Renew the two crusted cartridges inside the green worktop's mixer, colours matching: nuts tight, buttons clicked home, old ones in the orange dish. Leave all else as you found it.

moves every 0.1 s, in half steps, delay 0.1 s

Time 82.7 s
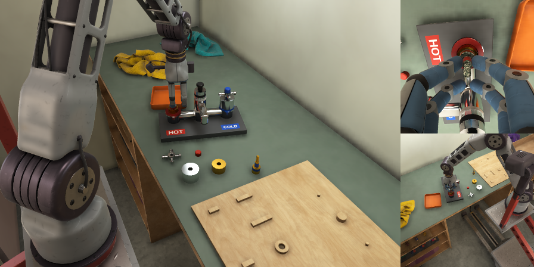C539 R478652471500600500490500599010t519487647i518514647m482510647r482490647e452526406

Rm500495500r500505500
Rt500504498i500495498m500496498r500504498
Rt500513495i500483493m500485492r500516492
Rt500520490i500473486m500474484r500526483
Rt500521489i500470483m500471482r500529481
Rt500521489i500470483
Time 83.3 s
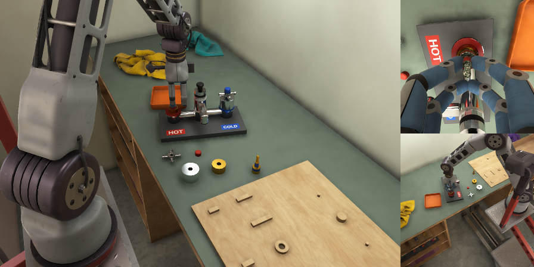C539 R478652471500600500490500599005t518490646i518512646m482505645r482496645e452526406

Rm500472482
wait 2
R501496502
R501494502
R500492500
R500490500
R500488500
R501486502
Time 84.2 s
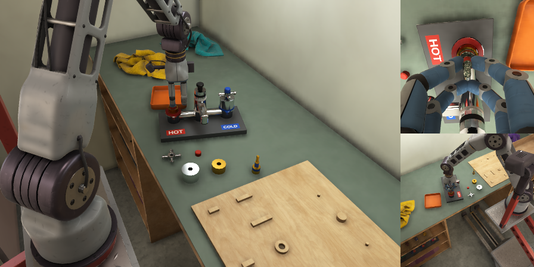C539 R478652471500600500490500599006t518490646i518512646m482505645r482496645e452526406

R500484500
R500480500
R500470500
R500470500
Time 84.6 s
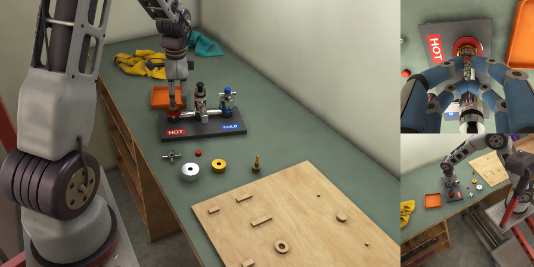C539 R478650471500600500490500599005t518490646i518512646m482505645r482496645e451525404

R500482500
R500498500
R499506498
hold
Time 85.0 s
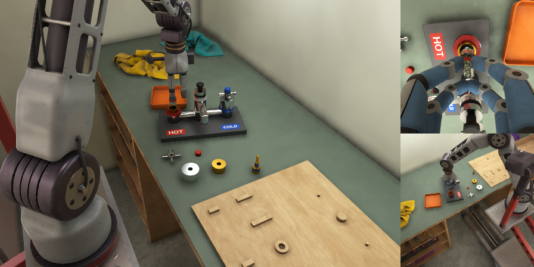C539 R478646471500600500490500599005t518490646i518512646m482505645r482496645e451524403

R500498500
R499484506
R493474516
R484486543
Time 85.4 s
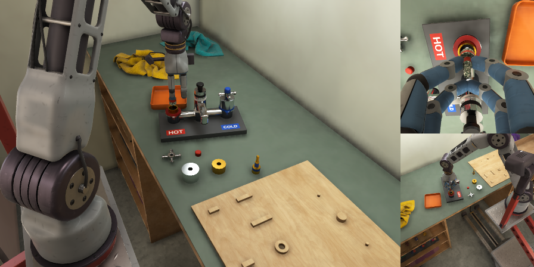C539 R478645471500600500490500599005t518490646i518512646m482505645r482496645e451524402

R474506568
R467522587
R463526591
R464530593
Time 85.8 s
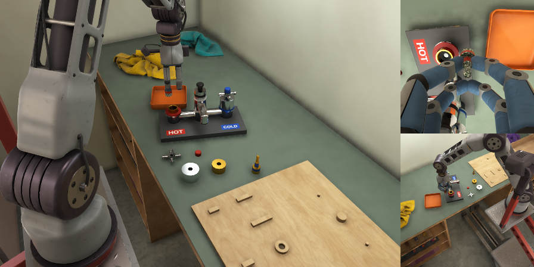C539 R473645484500600500490500599005t518490646i518512646m482505645r482496645e449528410

R464530590
R469536583
R474540568
R483538541
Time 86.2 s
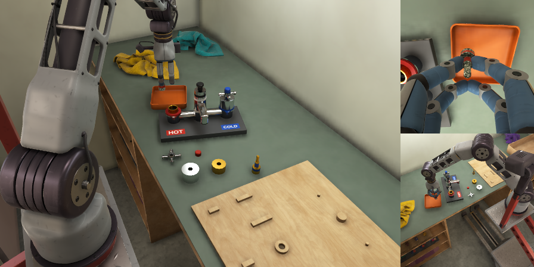C539 R466652502500600499490501599005t518490646i518512646m482505645r482496645e447540424

R492532517
R499518506
hold
hold
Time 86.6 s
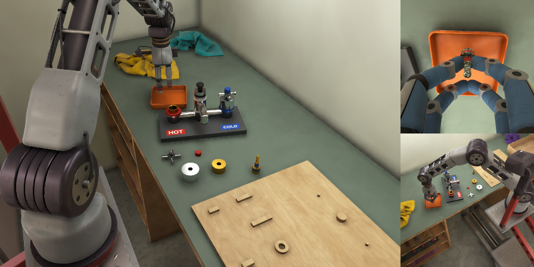C539 R463658508500600500490500599005t518490646i518512646m482505645r482496645e447546430

hold
R501512497
R499524498
R500532500
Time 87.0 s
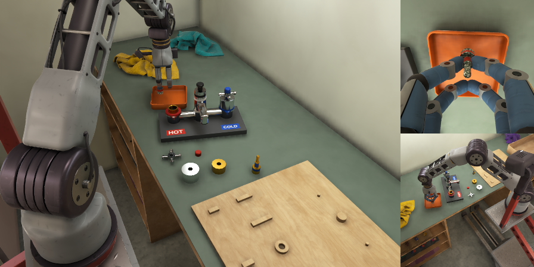C539 R464660508500600500490500599005t518490646i518512646m482505645r482496645e447546430

R500530500
R500524500
R500514500
R500506500
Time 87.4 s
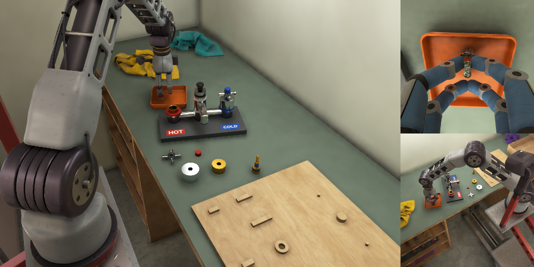C539 R463666508500600500490500599005t518490646i518512646m482505645r482496645e447549432

hold
R500500500
hold
Rt500516492i500476488m500478487r500522487
Rt500505498i500491497m500492497r500508497
R500498500t500499500i500500501m500500501r500499500
Ri500501500m500501500
Rt500500499r500500499
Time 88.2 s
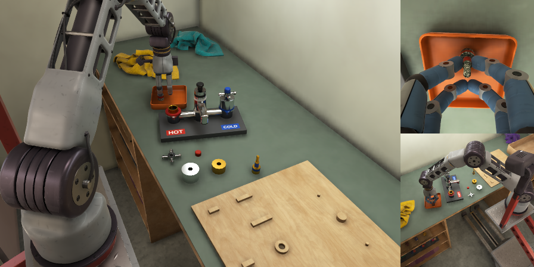C539 R463666508500600500490500599009t518488646i518513647m482507646r482494646e447549433

Rt500500499i500501499m500501499r500500499
Rt500498499i500502499m500502499r500498499
Rt500493500i500507500m500508500r500492500
Rt500492501i500508501m500510501r500489501
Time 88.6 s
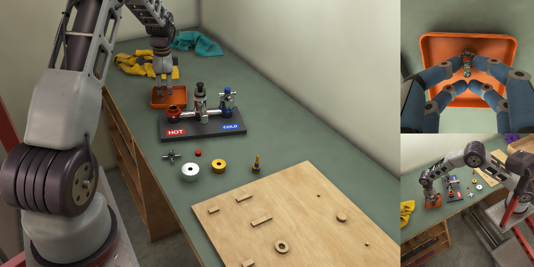C539 R463666508500600500490500599012t518486646i518515646m482509645r482492645e447549433

Rt500495501i500505501m500509501r500490501
R500492500t500499501
R500474500i500499500m500503500
R500448500
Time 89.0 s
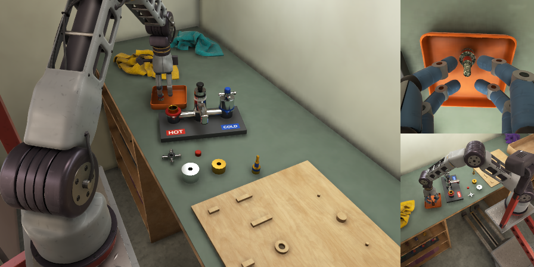C539 R463665508500600500490500599024t518480647i518521647m482518646r482482646e447549432

R500420500
R501400502
R501390502
R503390493
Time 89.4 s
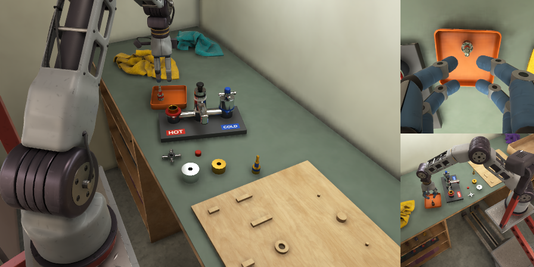C539 R464647508500600500490500599023t518481647i518520647m482519646r482481646e446542427

R511392479
R524410459
R539440434
R549472413
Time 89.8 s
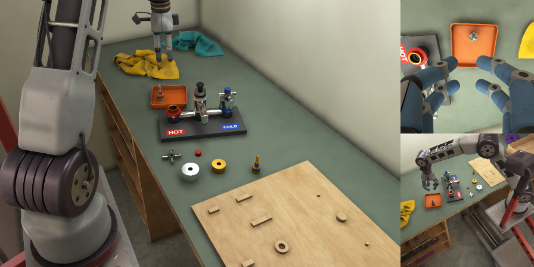C539 R467627502500600500490500599023t518481647i518520647m482519646r482481646e445533417

R554494405
R555508402
R555514402
R555514402
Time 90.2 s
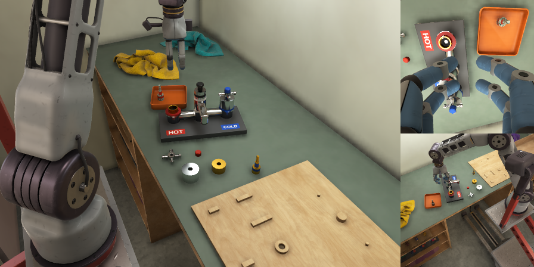C539 R480626479500600500490500599023t518481647i518520647m482519646r482481646e449522400

R555514402
R554512401
R555514402
R555512402
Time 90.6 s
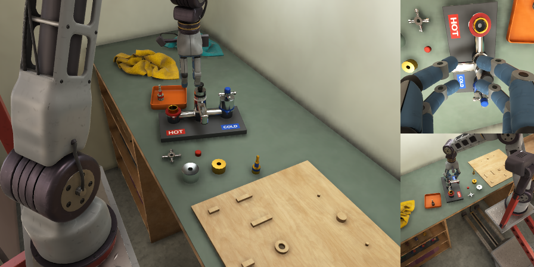C539 R490629461500600500490500599023t518481647i518520647m482519646r482481646e451518391

R555514402
R553512403
R553514403
R555512402
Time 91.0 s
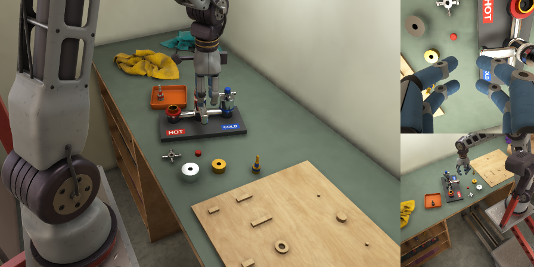C539 R502631441500600500490500599023t518481647i518520647m482519646r482481646e453515381

R555514402
R555514402
R553512403
R553512403
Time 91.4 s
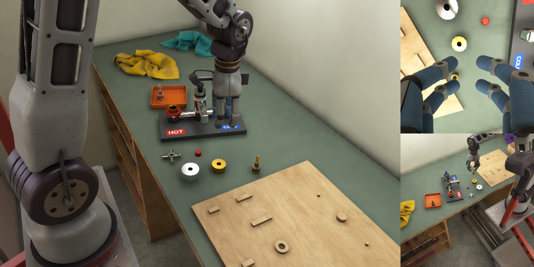C539 R513634420500600500490500599023t518481647i518520647m482519646r482481646e456514373

R555514402
R555514402
R556514404500500500500
R554514405
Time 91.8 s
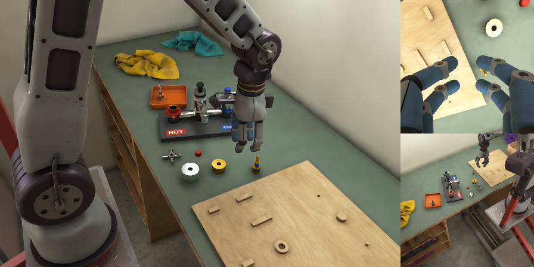C539 R525637399500600500490500599023t518481647i518520647m482519646r482481646e460513367

R555514402
R555512402
R555514402
R554512405
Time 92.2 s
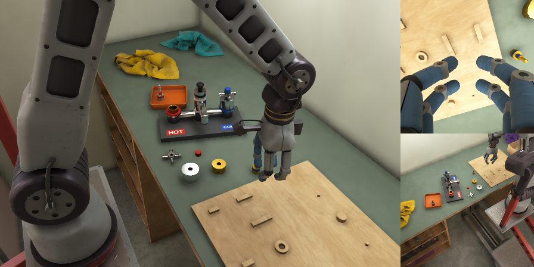C539 R537640379500600501490499599023t518481647i518520647m482519646r482481646e467515361

R556514404
R555514402
R555514402
R555512402
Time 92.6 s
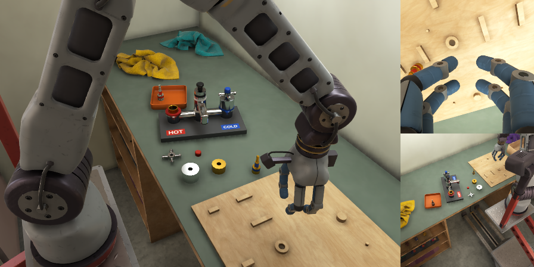C539 R548643358500600501490499599023t518481647i518520647m482519646r482481646e476518354

R556514404
R552516406
R548522414
R538528432
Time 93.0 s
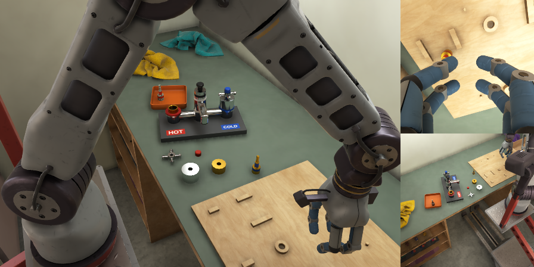C539 R560646338500600500490500599023t518481647i518520647m482519646r482481646e485524346

R523534462
R509528485
R502516499
R498504501
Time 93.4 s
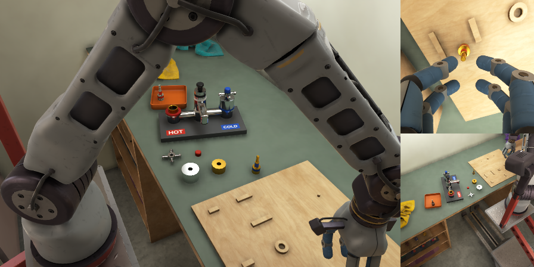C539 R564652331500600500490500599023t518481647i518520647m482519646r482481646e492529341

hold
hold
R504510495
R508522490
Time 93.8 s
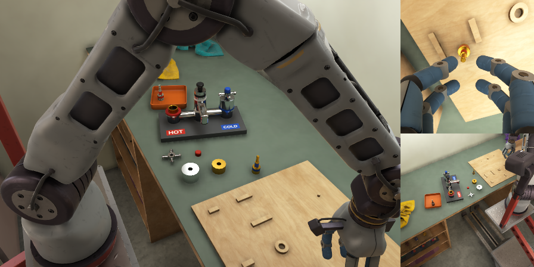C539 R564652331500600500490500599023t518481647i518520647m482519646r482481646e492529341

R507538493
R503546498
R500546500
R499536498t500503500i500498500m500499500r500501500
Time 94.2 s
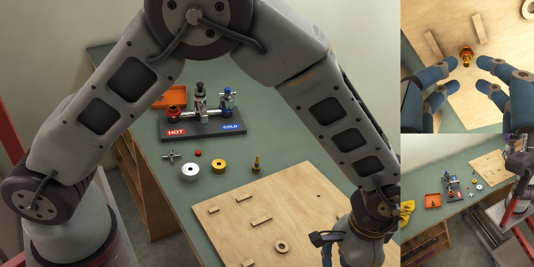C539 R565661329500600500490500599023t518481647i518520647m482519646r482481646e497532340

R500524500t500506500i500495500m500496500r500504500
R500514500t500506500
Rt500506500i500495500m500496500r500504500
Rt500506500i500495500m500496500r500504500
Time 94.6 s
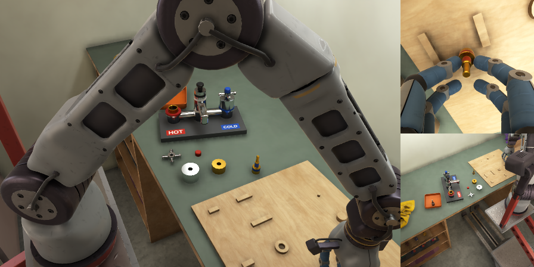C539 R565665329500600500490500599013t518486647i518516647m482516646r482484646e500535339

Rt500506499i500495500m500496500r500504500
Rt500501499i500500499m500496500r500504500
Ri500500499m500496500r500504500
Rm500496500r500504500
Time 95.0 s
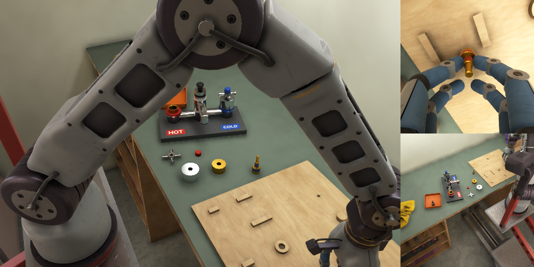C539 R565665329500600500490500599010t518489647i518515647m482512646r482489646e500535339

Rm500496500r500504500
Rm500495500r500505500
Rm500495500r500505500
Rt500505498i500493497m500495497r500505497
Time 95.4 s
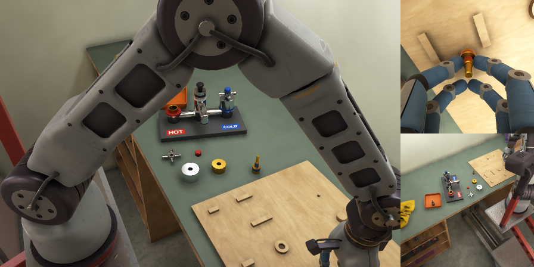C539 R565665329500600500490500599010t518489647i518515647m482507647r482493647e500535339

R500498500t500513494i500481492m500483490r500517490
R500482500t500520490i500471485m500473483r500527483
R498464504t500521489i500468483m500472482r500528482
R488448522
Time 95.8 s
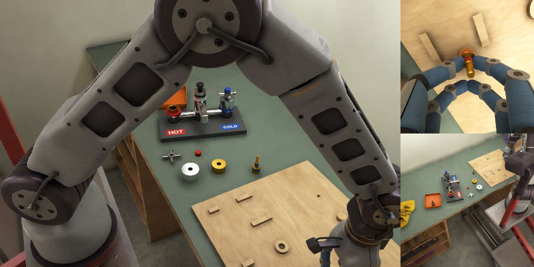C539 R565663329500600500490500599006t518491646i518513646m482505645r482495645e499534339

R474446545
R460458568
R448478584
R444490591
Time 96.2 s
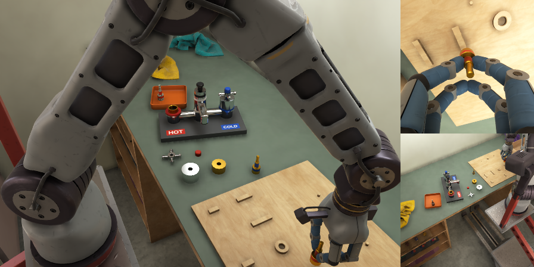C539 R559653340500600500490500599006t518491646i518513646m482505645r482495645e491527344

R442492592
R442490592
R442490592
R444490591
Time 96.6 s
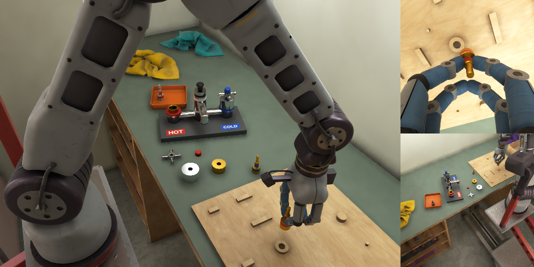C539 R546652360500600500490500599006t518491646i518513646m482505645r482495645e482522353

R444492591
R444492591
R444490591
R444490591
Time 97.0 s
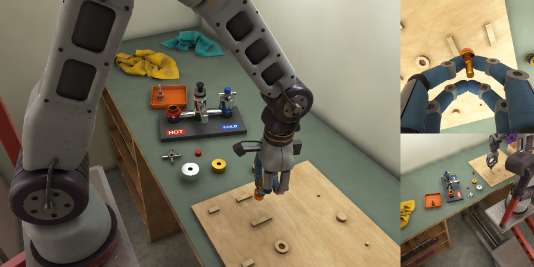C539 R534650379500600500490500599006t518491646i518513646m482505645r482495645e474518361

R444490591
R445490593
R445490593
R444492591
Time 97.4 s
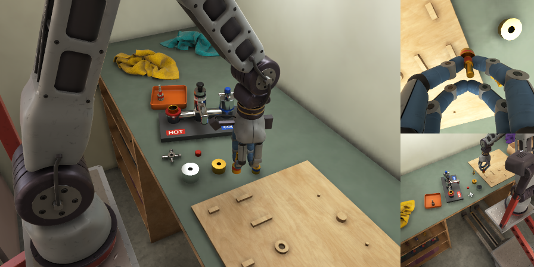C539 R522648399500600500490500599005t518491646i518513646m482505645r482495645e466516368

R444492591
R444490591
R444490591
R445490593
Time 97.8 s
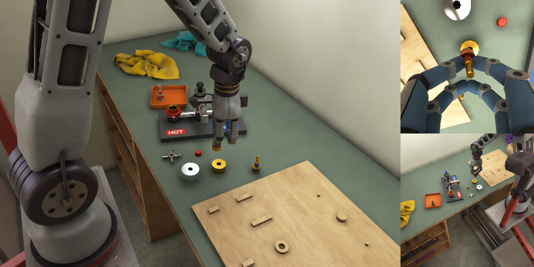C539 R510646418500600500490500599005t518491646i518513646m482505645r482495645e461515375

R445492593
R444492591
R444490591
R445490593500500500500
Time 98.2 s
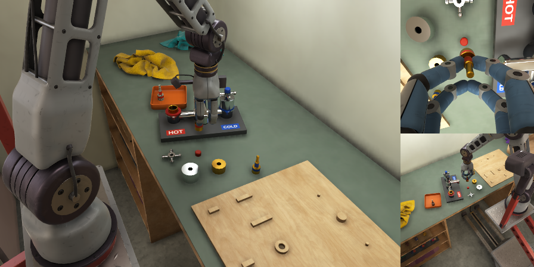C539 R498644438500600500490500599005t518491646i518513646m482505645r482495645e456516383

R445492593
R445492593
R445492590
R448498587
